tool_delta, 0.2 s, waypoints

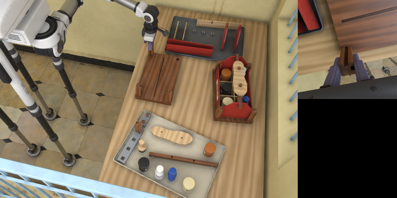R 10 1183 1068, 1 100 0, -23 0 -97, 26. Base. Camera 1279, 0 85 52, 100 0 0

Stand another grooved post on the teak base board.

R500500506500500500474 B500500500
